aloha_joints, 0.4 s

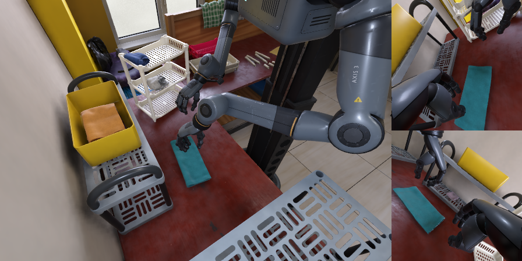R joints -20 45 -52 107 -49 -27 82, 330 -111 135, 19 12 -97, 92 32 22, 28, tips 17 25 124, 26 69 125, 6 69 125, -15 69 121. L joints 0 37 -56 112 2 -57 25, 377 94 138, -7 20 -98, -78 60 17, 29, tips 17 -24 123, 26 -69 125, 6 -70 125, -15 -69 121. Torso joints 871. Base. Camera 500 534 743, -19 -63 -75, -94 33 -3
[-0.003, 0.654, -0.985, 1.947, 0.041, -0.994, 0.439, 0.30, 0.017, -0.024, 0.123, 0.026, -0.069, 0.125, 0.006, -0.070, 0.125, -0.015, -0.069, 0.121, -0.343, 0.781, -0.915, 1.870, -0.862, -0.467, 1.428, 0.29, 0.017, 0.025, 0.124, 0.026, 0.069, 0.125, 0.006, 0.069, 0.125, -0.015, 0.069, 0.121, 0.871, 0.000, 0.000, 0.000]

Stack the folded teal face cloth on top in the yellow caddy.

[0.112, 0.687, -1.047, 1.929, 0.197, -0.942, 0.255, 0.30, 0.017, -0.024, 0.123, 0.026, -0.069, 0.125, 0.006, -0.070, 0.125, -0.015, -0.069, 0.121, -0.325, 0.799, -0.931, 1.884, -0.821, -0.480, 1.403, 0.29, 0.017, 0.024, 0.124, 0.026, 0.069, 0.125, 0.006, 0.069, 0.124, -0.015, 0.068, 0.121, 0.871, 0.000, 0.000, 0.000]
